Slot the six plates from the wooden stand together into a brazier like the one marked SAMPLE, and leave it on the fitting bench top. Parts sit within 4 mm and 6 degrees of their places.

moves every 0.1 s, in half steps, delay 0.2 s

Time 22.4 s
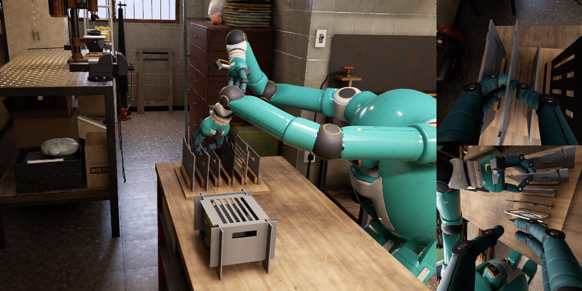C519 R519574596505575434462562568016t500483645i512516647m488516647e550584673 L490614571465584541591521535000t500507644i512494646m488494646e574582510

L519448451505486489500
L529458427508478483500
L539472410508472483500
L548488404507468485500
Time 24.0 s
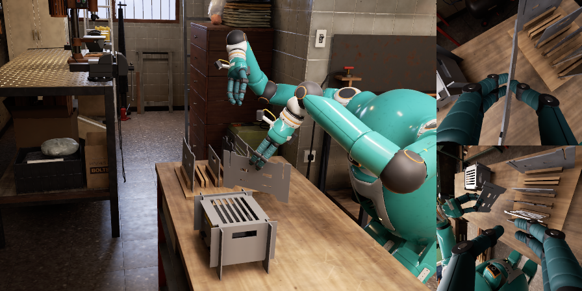C519 R519574596505575434462563568016t500483645i512516647m488516647e550584673 L531605524451586514533504594000t500507644i512494646m488494646e602581461

R498510489502482509500 L543504473500464500500
R495516485503474513500e494492488 L542504471502462498500
R491520484505468515500e493488486 L541504472502462498500
R492520482505466515500e492488482 L541504472502462498500
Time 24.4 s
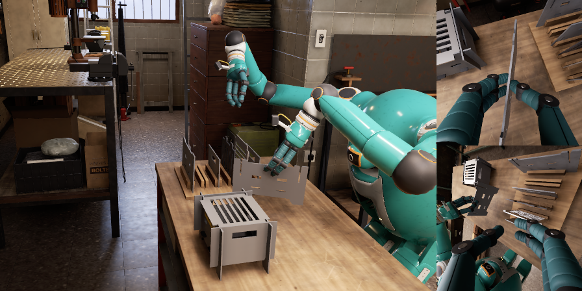C519 R518575594507576435452559565016t500483645i512516647m488516647e549584672 L540606517449586501506503600000t500507644i512494646m488494646e607580457

R494522480505466515500e492488482 L541504472502464498500
R494520482505466515500e492488480 L542506471502464500500
R494522482505466515500e491488477 L539514472502466500500
R492522482504466517500e493486478 L529528474508476502500e534500479
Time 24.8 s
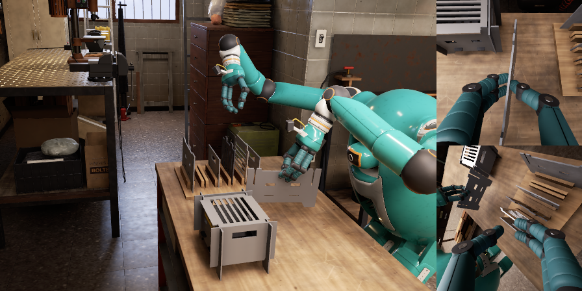C519 R517580591514580441431550552016t500483645i512516647m488516647e548581668 L549607511451586488478501598000t500507644i512494646m488494646e611578454

R494524482506466518500e491492475 L517540477516488504500e554508469
R494522480507466516500e490492471 L512536474523496505500
R494520480505466515500e493488476 L511524472529500509500
R494520480505466515500e493486476 L511516470532502511500
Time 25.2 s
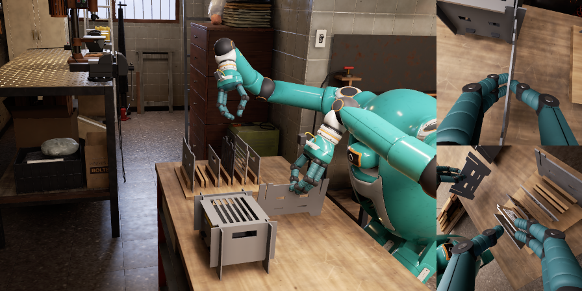C519 R515585587518584448414539534016t500483645i512516647m488516647e546579663 L555614505451586488464492593000t500507644i512494646m488494646e618579450

R494522482505466515500e495484478 L511510470534502512500
R494522482504464517500e495484478 L511510470536502512500
R494520482504466517500 L511510470536500512500
R494522480505466515500 L513514472536500512500
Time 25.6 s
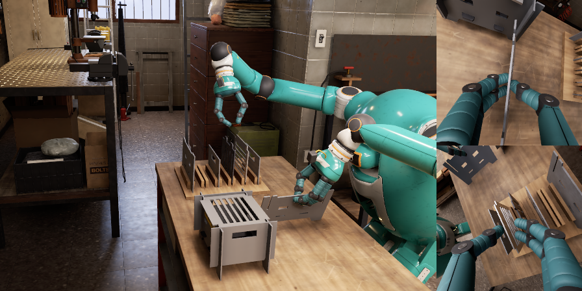C519 R514590583521587456405528511016t500483645i512516647m488516647e545576658 L557618499445583509466468588000t500507644i512494646m488494646e640577443

R494522480505466515500e494492472 L510516474536502512500
R494522482505466515500e497484477 L510518476536502512500
R495520485505468515500e497488479 L507518477534500512500
R495516487503474513500 L504514481526500510500
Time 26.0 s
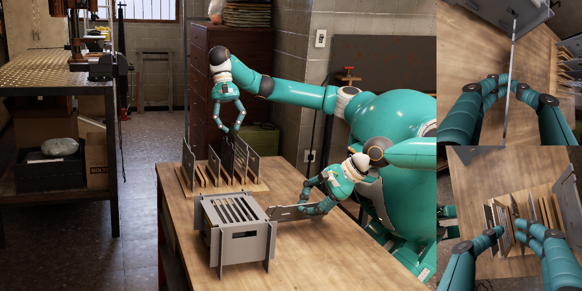C519 R513595579520591464402516487016t500483645i512516647m488516647e543575652 L559622494438573530470443576000t500507644i512494646m488494646e660564445

R496514489502482509500 L501510486519500508500
R499502494501492504500 L499500494509500506500
R500500500502498502500
hold
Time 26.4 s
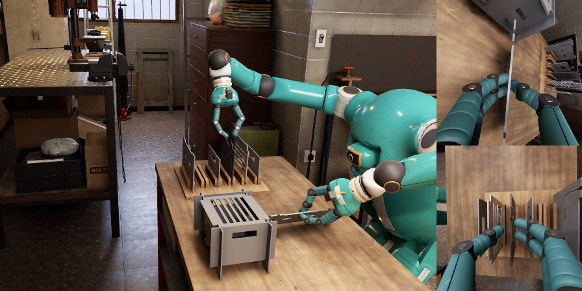C519 R512598576518593469405509470016t500483645i512516647m488516647e543574648 L560625490434562541474429565000t500507644i512494646m488494646e665558447

L502498500502500500500
L500500500
hold
L500498502
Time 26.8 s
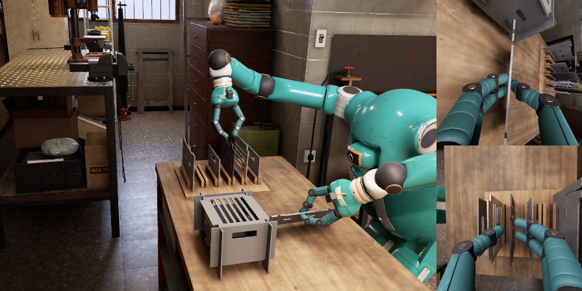C519 R512598576518594470405508470016t500483645i512516647m488516647e543573648 L560625490433562541474428565000t500507644i512494646m488494646e666558447

hold
hold
hold
L500500502
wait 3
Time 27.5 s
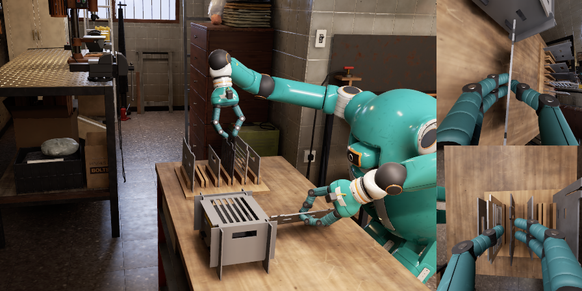C519 R512598576518594470405508470016t500483645i512516647m488516647e543573648 L560625490433562542474428565000t500507644i512494646m488494646e665558447

R499512496
R498526491498500498500
R501538488
R503540486
R503534486
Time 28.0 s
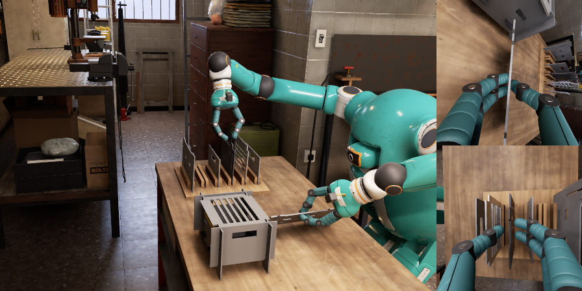C519 R511600575518594470405509470016t500483645i512516647m488516647e543575648 L560625490433562542474428565000t500507644i512494646m488494646e665559447

R502524490
R501514496
hold
hold
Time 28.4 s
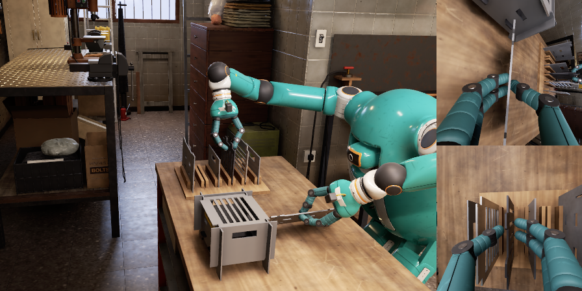C519 R512608573519593470405509470016t500483645i512516647m488516647e542579647 L560625490433562542474428565000t500507644i512494646m488494646e665559447

hold
Rt500504500i500495500m500495500
hold
Rt500504500i500495500m500495500
Rt500504500i500495500m500495500
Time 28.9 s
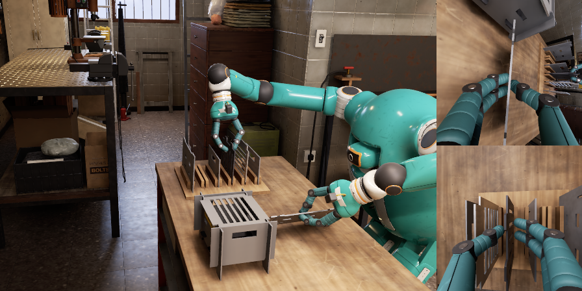C519 R512608572519593469405509470012t500485645i512514647m488514647e542579647 L560625490433562542474428565000t500507644i512494646m488494646e665559447

Rt500504500i500495500m500495500
Rt500504500i500495500m500495500
Rt500504500i500495500m500495500
Rt500505498i500495498m500496498
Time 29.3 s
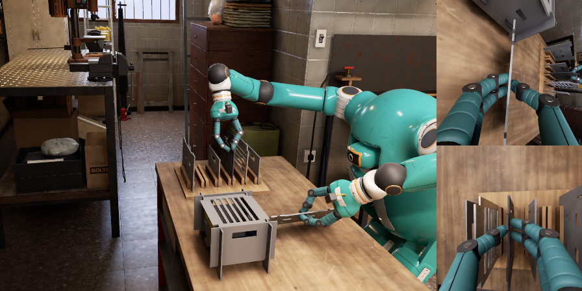C519 R512608572519593469405509470002t500489645i512509647m488509647e542579647 L560625490433562542474428565000t500507644i512494646m488494646e665559447

Rt500517491i500487493m500487493
Rt500527483i500479488m500479488
Rt500529481i500478487m500478487
Ri500477487m500477487
hold
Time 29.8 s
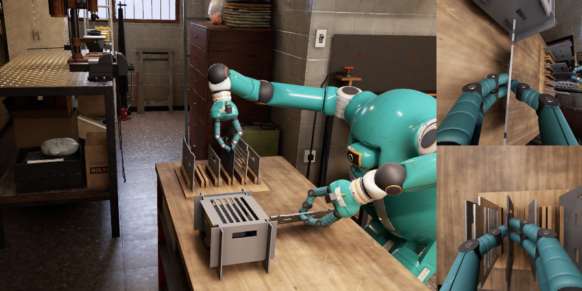C519 R512608572519593469405509471000t500492645i512506646m488506646e542579647 L560625490433562542474428565000t500507644i512494646m488494646e665559447

hold
hold
hold
R502496502
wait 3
R502478500
R502454498
